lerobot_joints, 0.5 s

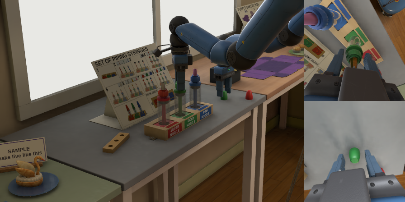R joints 8 32 51 0 -83 -5, 608 -288 893, -1 0 -100, -5 -100 0, 53. L joints -16 32 74 0 -106 -122, 599 63 1022, 1 0 -100, -66 75 -1, 53. Torso joints 817. Base. Camera -394 1478 1554, 59 -74 -33, -79 -62 -3
{"right_j1.pos": 7.9, "right_j2.pos": 32.1, "right_j3.pos": 50.7, "right_j4.pos": 0.1, "right_j5.pos": -83.2, "right_j6.pos": -5.1, "right_grip.pos": 56, "left_j1.pos": -16.4, "left_j2.pos": 32.0, "left_j3.pos": 74.1, "left_j4.pos": 0.1, "left_j5.pos": -105.6, "left_j6.pos": -122.5, "left_grip.pos": 56, "t1.pos": 816.8, "forward.pos": 0.0, "left.pos": 0.0, "turn_left.pos": 0.0}

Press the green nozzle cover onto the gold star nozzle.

{"right_j1.pos": 7.9, "right_j2.pos": 32.5, "right_j3.pos": 48.9, "right_j4.pos": 0.1, "right_j5.pos": -81.9, "right_j6.pos": -4.8, "right_grip.pos": 0, "left_j1.pos": -16.4, "left_j2.pos": 32.1, "left_j3.pos": 74.0, "left_j4.pos": 0.1, "left_j5.pos": -105.5, "left_j6.pos": -122.5, "left_grip.pos": 56, "t1.pos": 816.9, "forward.pos": 0.0, "left.pos": -0.1, "turn_left.pos": 0.0}
